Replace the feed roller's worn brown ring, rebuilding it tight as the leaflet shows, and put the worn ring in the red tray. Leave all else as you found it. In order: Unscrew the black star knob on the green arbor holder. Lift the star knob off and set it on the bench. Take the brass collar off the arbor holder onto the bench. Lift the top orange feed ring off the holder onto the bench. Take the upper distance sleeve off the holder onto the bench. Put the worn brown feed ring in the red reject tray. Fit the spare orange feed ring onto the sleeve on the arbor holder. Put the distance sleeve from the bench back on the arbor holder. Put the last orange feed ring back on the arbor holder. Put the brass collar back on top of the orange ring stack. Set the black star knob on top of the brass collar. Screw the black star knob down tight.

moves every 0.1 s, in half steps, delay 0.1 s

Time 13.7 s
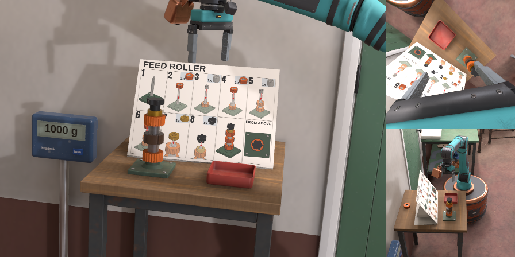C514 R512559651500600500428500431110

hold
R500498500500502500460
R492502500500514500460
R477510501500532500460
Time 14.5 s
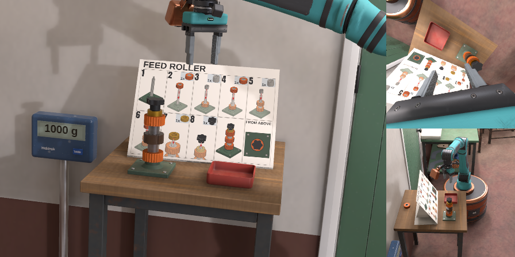C514 R506562651500600500412500452066

R404546501500626500500
R404546501500628500500
R410542501500620500500
R419538502500608500500
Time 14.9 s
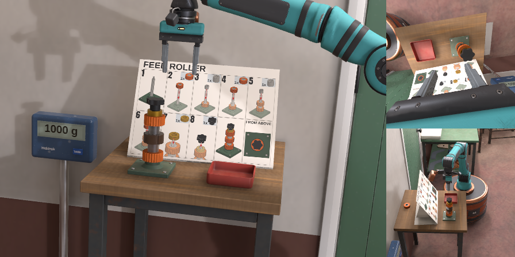C514 R491569651500600500401500516066

R439528501500586500500
R458520501500562500500
R477510501
R490502500498516501500
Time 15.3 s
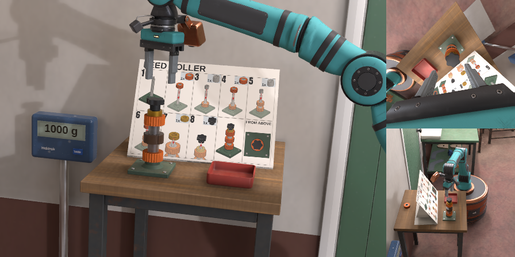C514 R480574651500600501422500562066

hold
hold
R503498500500500500500
hold
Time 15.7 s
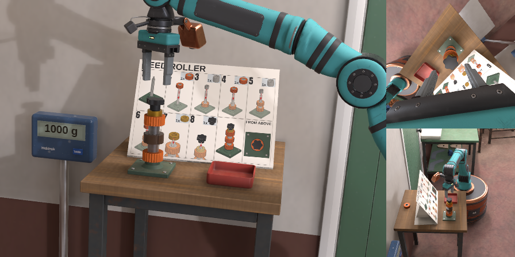C514 R479575651500600500426500568066

R503498500
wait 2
R503508500500498500494
R504522502500496500500
R503544503500492500500
R503560503500490500500
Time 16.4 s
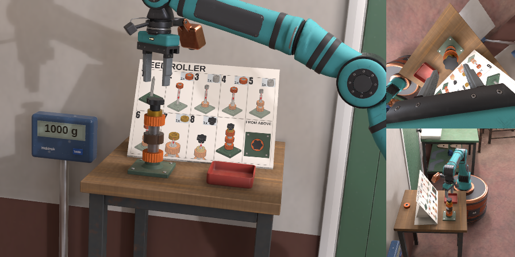C514 R479576651500600500426500567060

R503566503
R504560502500494500500
R504548502
R503534500
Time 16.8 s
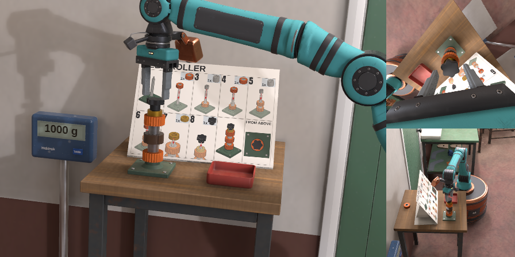C514 R479587652500600500423500563060

R503522500
hold
hold
hold
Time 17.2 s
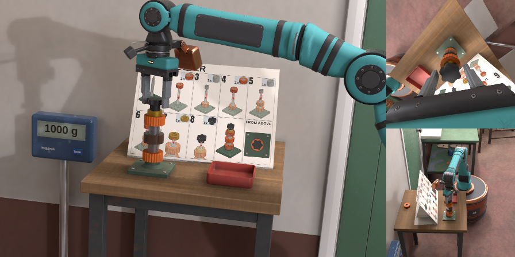C514 R479591652500600500422500563060

hold
R503496500500500500460
R503496500500500500460
R503496500500500500460
R503496500498492501490
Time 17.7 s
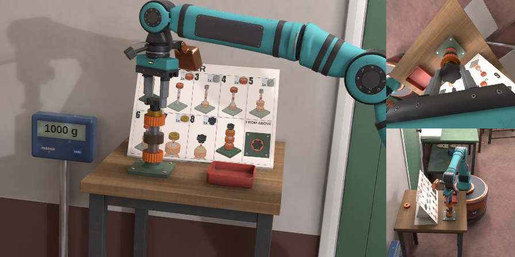C514 R479591652500600500422500563042

R503496500498456501490
R503496500500412500490
R503496500500376500500
R503496501498358501500
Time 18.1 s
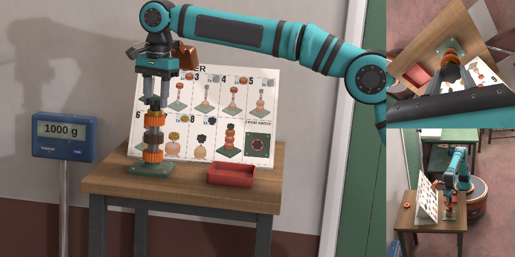C514 R479591652500600500413500549042

R503496501498354501500
R502496500498352500500
R504496500498350500500
R504496501498350500500
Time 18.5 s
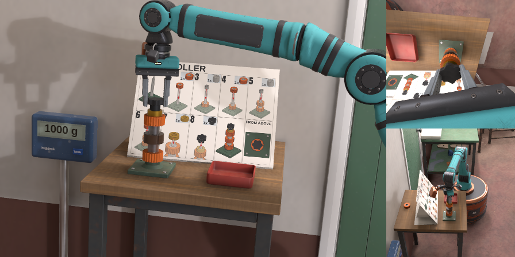C514 R478591652500600500403500476042

R504496500500350500500
R504496501500350500500
R506494500499350499500
R504494500499350498500
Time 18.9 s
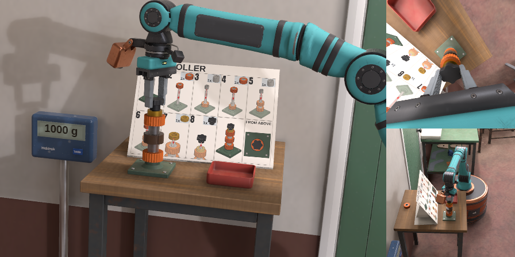C514 R478591652500600500449500414042

R504494501499350498500
R504494501500350498500
R506494502500350500500
R506494502500350500500
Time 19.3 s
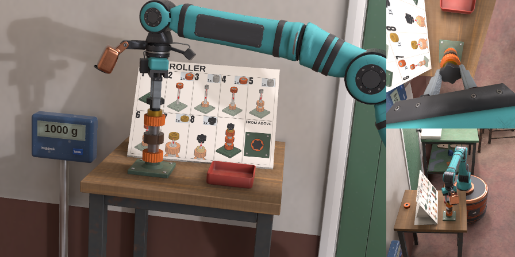C514 R478591652500600500526500404042

R505494503501350498500
R505494504501350498500
R504494502502350499500
R504494503502350499500
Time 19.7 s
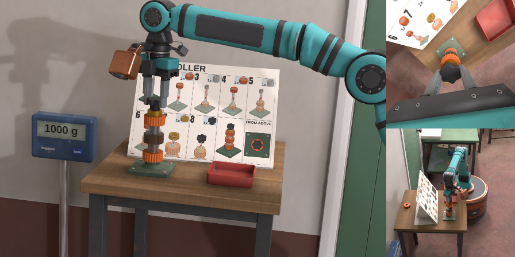C514 R478591651500600500587500451042

R503494503502350499500
R504494504502350500500
R504494502502350500500
R503494503502358501500
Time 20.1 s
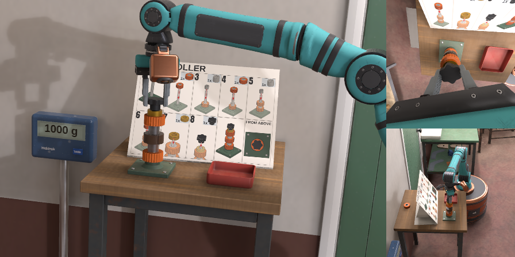C514 R479591651500600500596500529042

R503494504502394501500
hold
hold
hold
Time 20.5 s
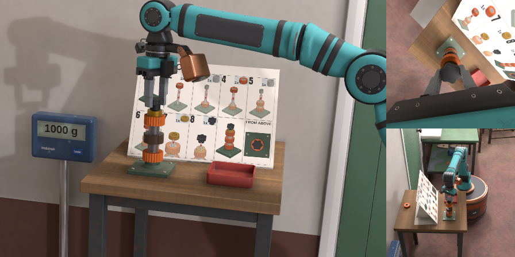C514 R479591651500600500561500579042

hold
R502494503501498502500
hold
hold
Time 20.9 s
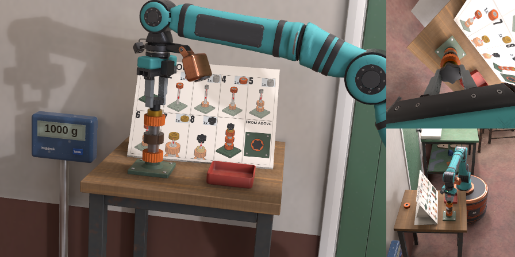C514 R479591651500600500557500582042

hold
R503496501500500500500
hold
hold
hold
R503496501500500500500
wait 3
R503496501500500500518
hold
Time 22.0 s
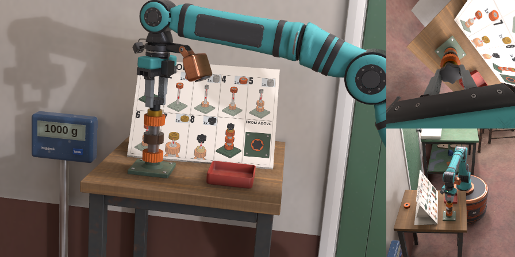C514 R479591651500600500557500582042

hold
R503498501
hold
R503498501501526502500
R501496502501564502500
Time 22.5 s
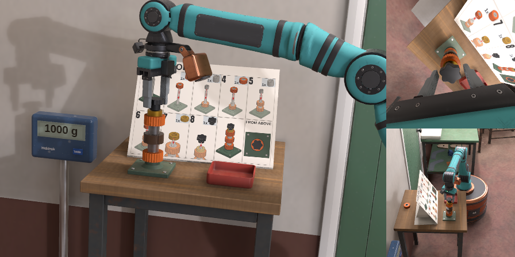C514 R479590651500600500557500582060

R502496503501602502500
R503496503500628500500
R503496503500642500500
R503496499500648500500
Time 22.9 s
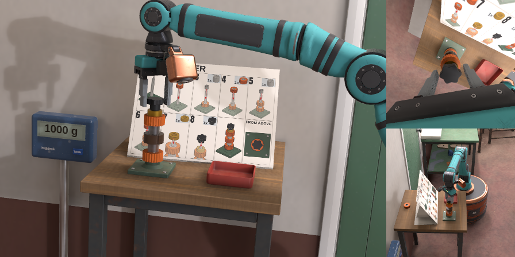C514 R479590652500600500594500535060

R503496499499650502500
R504498499500652502500
R504498500500652502500
R504498501500652500500
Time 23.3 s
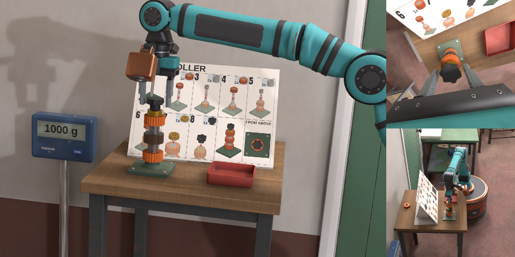C514 R479590652500600500594500467060

R503496501500652500500
R503496500500652500500
R503496500500652503500
R503498499501650503500
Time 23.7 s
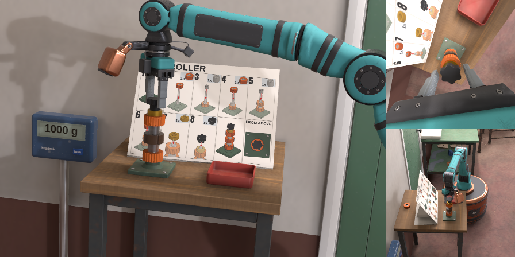C514 R479590652501600500541499409060

R502498501501650503500
R502498500500650500500
R502498500500652500500
R502496499500652500500
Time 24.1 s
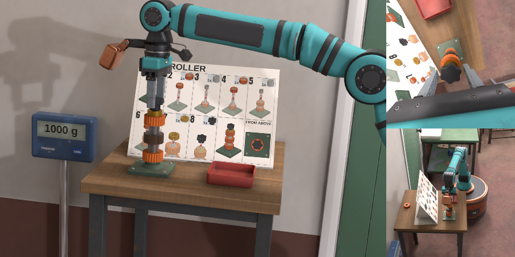C514 R479590652500600500463500407060

R503496501500652500500
R503496500500652500500
R504498501501652498500
R504498500501652498500
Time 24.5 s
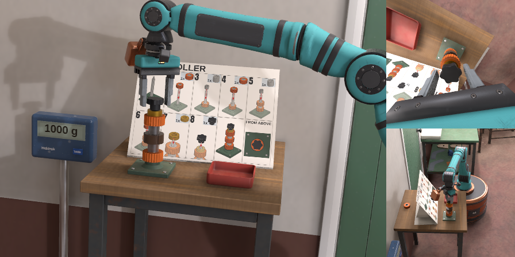C514 R479590652500600499407499463060

R502496501501652498500
R502496500500650500500
R502496500500650500500
R502498499500650500500
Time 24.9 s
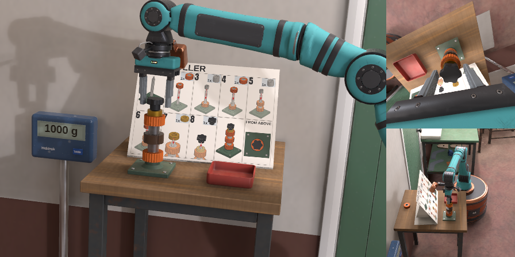C514 R479590652500600500413500550060

R503496501500636500500
R503498500500594500500
hold
hold
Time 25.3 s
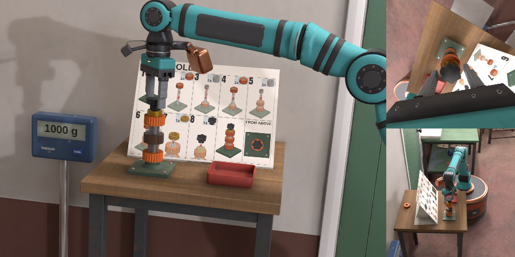C514 R479590652500600500456499590060

hold
hold
hold
R502496501500500500460
R502496501500500500460
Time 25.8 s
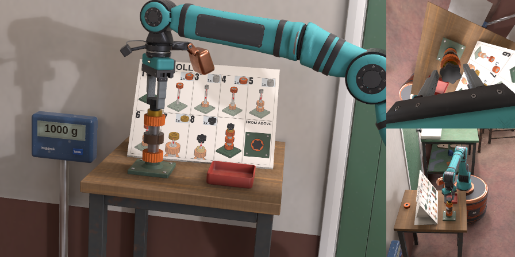C514 R479590652500600500458500591056

R502496501500500500460
R503496499498494499490
R503496499500456500490
R503496499500412500490
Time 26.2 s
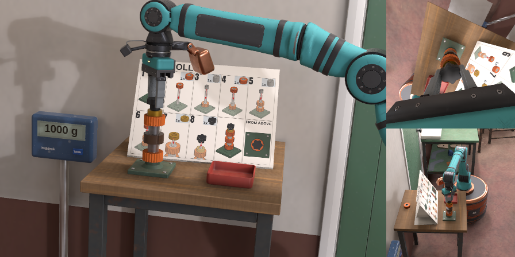C514 R479590652500600500457500590042

R503496499500376500500
R503496499500358500500
R503496500500352500500
R503496501500348500500
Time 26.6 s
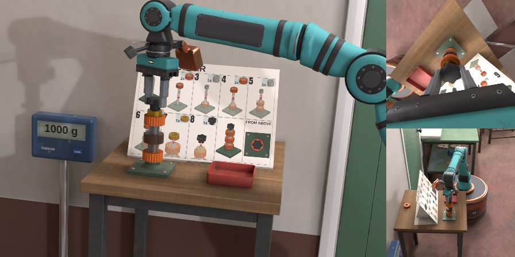C514 R479590652500600500418500557042

R503496501500348500500
R504496499500348500500
R504496500500348500500
R504496501500348500500
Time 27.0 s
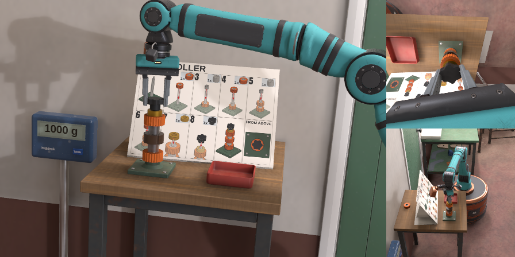C514 R478590652500600500405500470042

R504496500500348500500
R504496501500348500500
R503496500500348500500
R503496501500348500500
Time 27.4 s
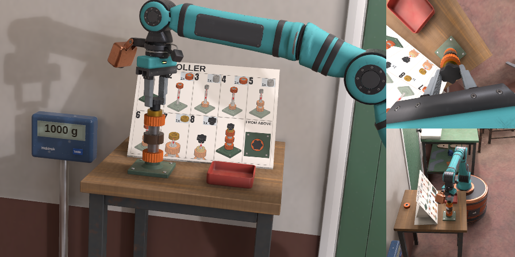C514 R478590652500600500447500415042

R504496500500350500500
R504494501500350500500
R504494500500348500500
R504494501500348500500
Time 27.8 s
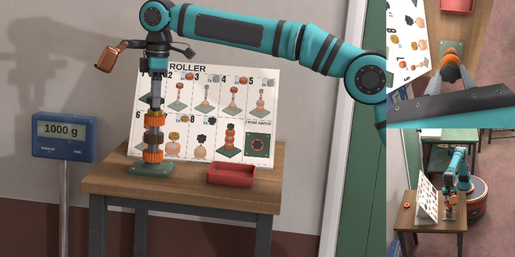C514 R478590652500600500524500403042

R504494502500348500500
R503494502500348500500
R504494502500348500500
R504494502500348500500
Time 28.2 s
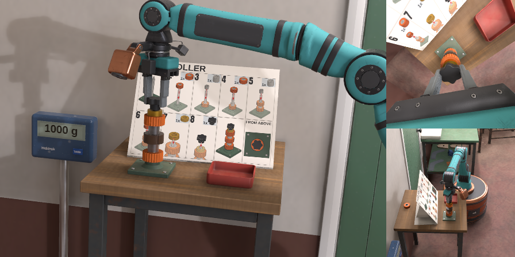C514 R478590651500600500587500450042

R503494501500348500500
R502494502500348500500
R502494502500348500500
R504494501500356500500
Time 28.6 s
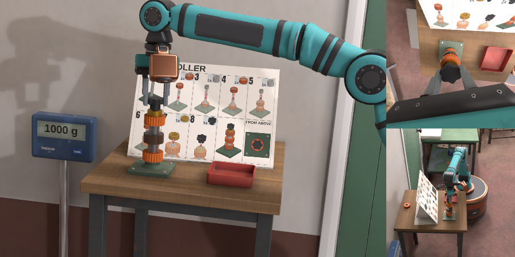C514 R479590651500600500596500528042

R504494502500394500500
R503494503500438500500
hold
hold
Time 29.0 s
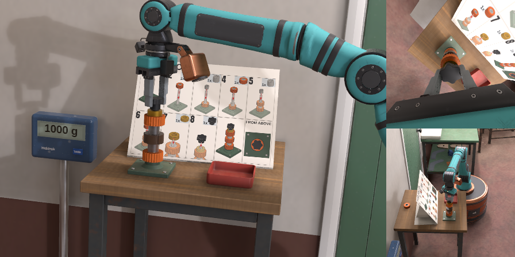C514 R479590652500600500561500580042

hold
hold
R503496500
hold
hold
hold
R503496500500500500500
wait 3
R503496500500500500518
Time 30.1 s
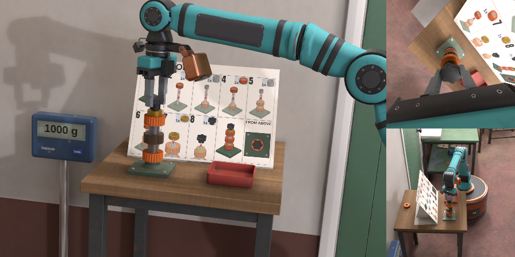C514 R479590652500600500557500582042

hold
hold
R503498500
hold
R503498500500528500500
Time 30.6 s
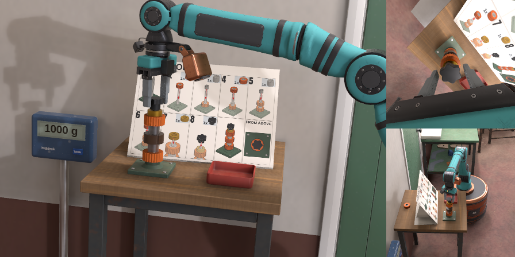C514 R479590652500600500557500582060

R503496500498572501500
R501496502498612501500
R503496503499638501500
R503496503500648500500
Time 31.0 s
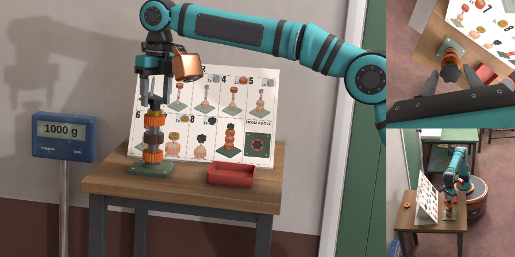C514 R479590652500600500583500556060

R504498502500650500500
R504498501500652500500
R502498500500652502500
R502496500500652502500
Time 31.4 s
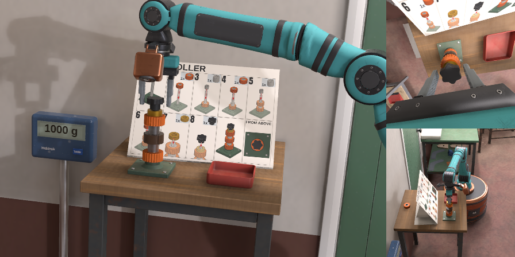C514 R479590652501600500598499480060

R502496499501650502500
R504496500500650500500
R503498500500652500500
R503498500500652500500
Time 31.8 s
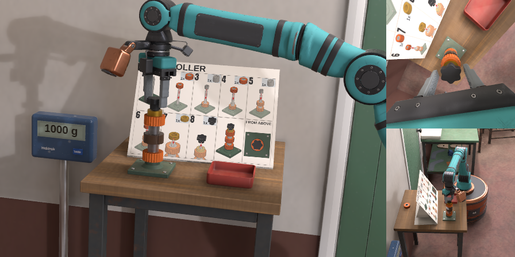C514 R479590652500600500554500416060

R503498499502652501500
R504496501502652501500
R504496500502652500500
R502496502500652502500
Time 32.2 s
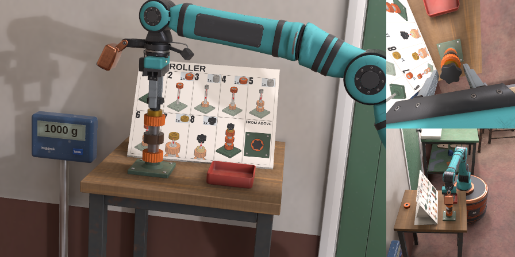C514 R479590652501600500476500403060

R502498499501650502500
R503498501500650500500
R503498500500650500500
R503496500500652500500
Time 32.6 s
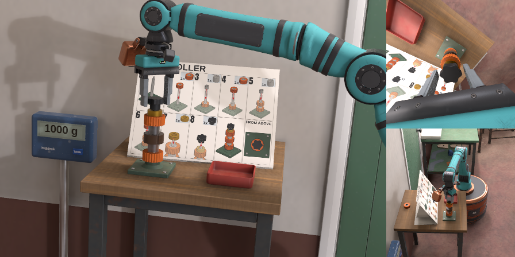C514 R479590652500600500414500450060

R503496499500652500500
R504496499500652498500
R502496500500652498500
R502498502500652498500
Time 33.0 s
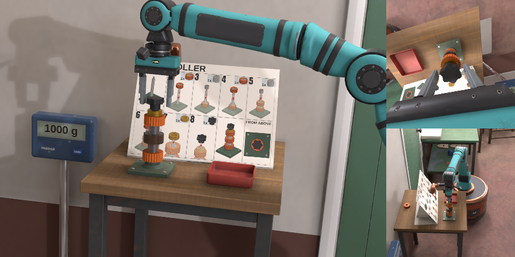C514 R479590652500600500404500528060

R503498501500650500500
R503498501500624500500
R503496500500580500500
hold
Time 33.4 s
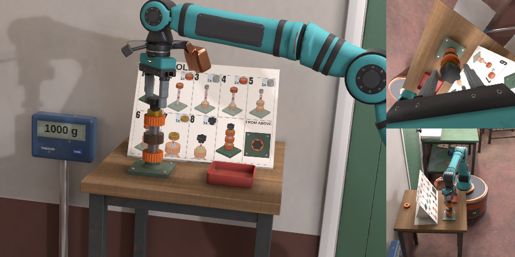C514 R479590652500600500449500586060

hold
hold
hold
R504498502500500500460
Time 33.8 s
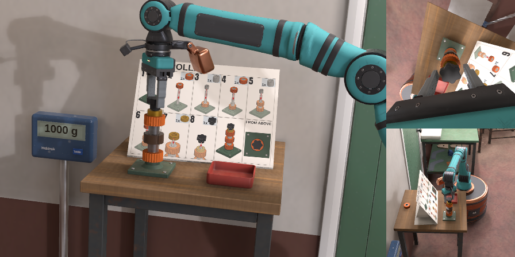C514 R479590652500600500458500591060

R504498502500500500460
R502498501500500500460
R502498501500500500490
R502498501500500500490
R502498501500500500490
hold
R502498501500472500500
R502498501500428500500
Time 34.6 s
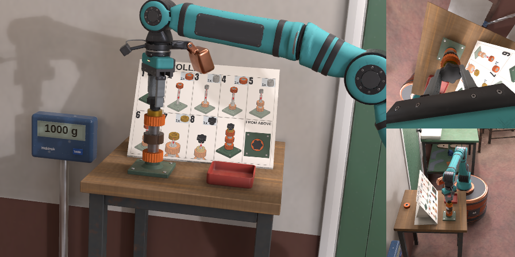C514 R479590652500600500458500591042

R502498501500386500500
R502498501500362500500
R503498500500352500500
R503498500500350500500
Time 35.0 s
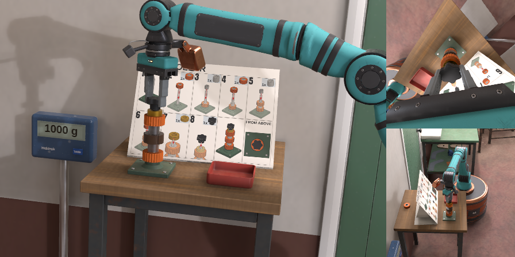C514 R479590652500600500422500563042

R503498501500350500500
R504498501500350500500
R504498502500348500500
R504498500500348500500
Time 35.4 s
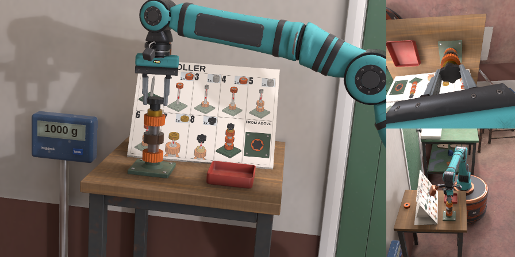C514 R479590652500600500401500488042

R504498501500348500500
R504498500500348500500
R504498501500348500500
R503498500500348500500
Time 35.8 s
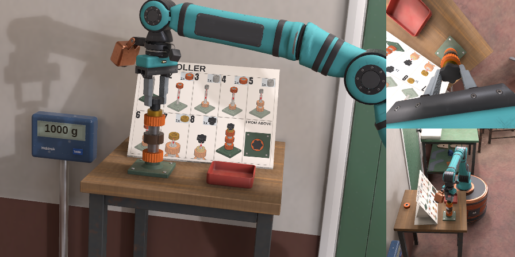C514 R478590652500600500440500420042

R503498501500348500500
R504498501500348500500
R504498502500348500500
R504498501500348500500
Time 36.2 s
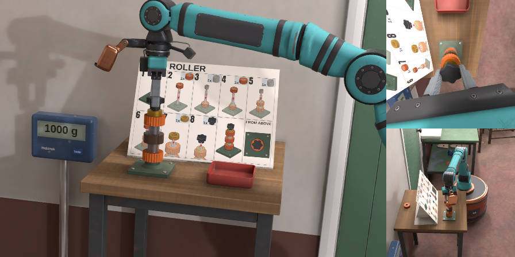C514 R478590652500600500516500401042

R504498501500348500500
R503498502500348500500
R504498501500348500500
R504496502500350500500
